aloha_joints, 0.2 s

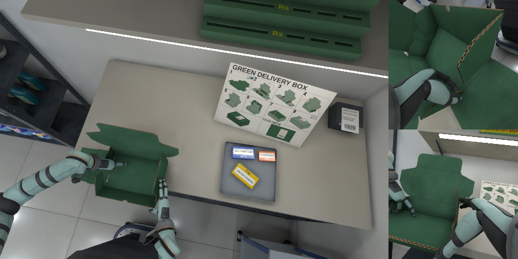R joints -7 9 -12 135 32 -57 47, 411 -118 930, 42 60 -68, 90 -18 39, 81, tips 11 -25 96, 23 115 87, 4 110 99. L joints 51 38 -44 97 84 -91 -11, 509 125 876, 26 32 -91, -10 95 31, 35, tips 14 -33 105, 18 -42 100, 4 -117 95. Torso joints 267. Base. Camera 384 -277 1861, 34 6 -94, 19 -98 1
[0.882, 0.666, -0.764, 1.686, 1.464, -1.593, -0.197, 0.43, 0.014, -0.033, 0.105, 0.018, -0.042, 0.100, 0.004, -0.117, 0.095, -0.128, 0.161, -0.212, 2.353, 0.556, -0.987, 0.823, 1.00, 0.011, -0.025, 0.096, 0.023, 0.115, 0.087, 0.004, 0.110, 0.099, 0.267, 0.000, 0.000, 0.000]

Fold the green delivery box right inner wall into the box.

[0.889, 0.660, -0.774, 1.668, 1.469, -1.605, -0.195, 0.24, 0.016, -0.046, 0.099, 0.017, -0.029, 0.091, 0.004, -0.116, 0.096, -0.123, 0.158, -0.216, 2.352, 0.545, -0.997, 0.827, 1.00, 0.011, -0.026, 0.096, 0.025, 0.118, 0.083, 0.004, 0.110, 0.099, 0.267, 0.000, 0.000, 0.000]
